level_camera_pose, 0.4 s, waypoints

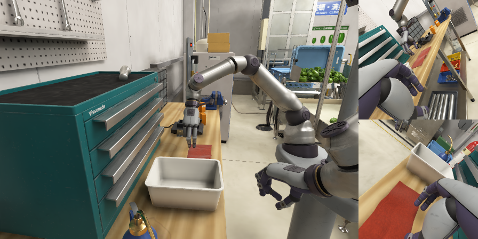R 61 398 840, 0 100 1, -19 1 -98, 58, tips 16 14 136, 26 88 138, 5 89 138, -11 31 88. L 252 385 452, -14 96 24, 46 27 -84, 30, tips 17 -28 137, 25 -74 138, 5 -75 138, -11 -31 88. Camera 464, 0 33 94, 100 1 0
R515600460500600501481501402058t500500500i500500500m500500500r500500500 L563596363486596524546527416030t500500500i500500500m500500500r500500500

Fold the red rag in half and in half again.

R514612458500600500479500402058 Lr500500499
